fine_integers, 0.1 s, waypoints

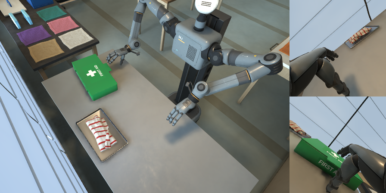R 484 -384 100, 58 -6 -81, 81 -9 58, 96, tips 16 -13 122, 29 106 124, 6 108 125, -18 107 121. L 499 296 182, 20 -1 -98, -98 2 -20, 96, tips 17 13 122, 29 -106 123, 6 -107 125, -18 -107 121. Base. Camera 1020 594 1106, -40 -45 -80, -77 63 3
48439,-38445,10007,19543,17527,5702,9600,1648,-1263,12192,2903,10572,12358,560,10751,12468,-1797,10678,12091,49888,29602,18230,-20956,21401,-2219,9600,1669,1302,12169,2911,-10644,12327,560,-10713,12458,-1801,-10714,12083,0,0,0

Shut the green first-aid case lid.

47574,-38076,11501,19480,17461,5759,9600,1661,-1263,12200,2864,10590,12361,560,10774,12384,-1840,10660,12063,49907,29535,18257,-20865,21491,-2214,9600,1685,1292,12174,2956,-10648,12365,560,-10736,12455,-1835,-10708,12055,7,0,0
